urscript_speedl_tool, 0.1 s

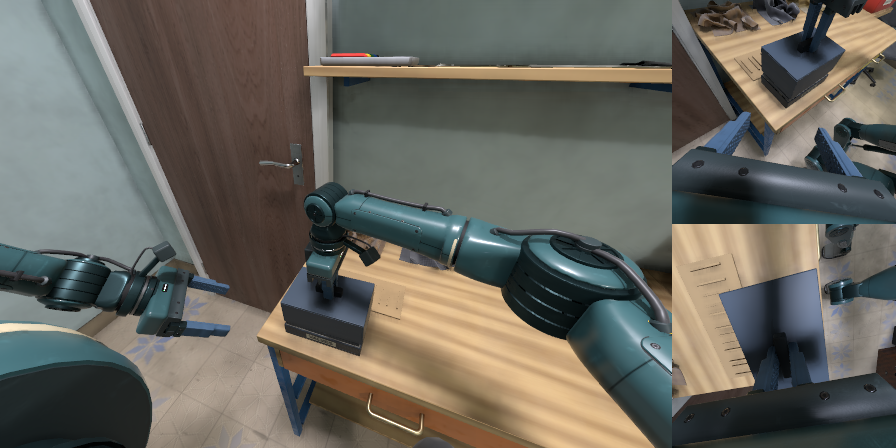R -12 404 343, 1 100 0, -32 0 -95, 15. L -224 399 291, 71 65 28, 36 1 -93, 90. Base. Head 20 34. Camera 1309, 0 57 83, 100 0 0

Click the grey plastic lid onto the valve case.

speedl(in_tool([0.000, 0.000, 0.007, 0.00, 0.00, 0.00]), a=5) # right
rq_move(254) # right
speedl(in_tool([0.000, 0.000, 0.000, 0.00, 0.00, 0.00]), a=5) # left
rq_move(47) # left
set_base([0.000, 0.000, 0.00])
set_head([0.00, 0.00])
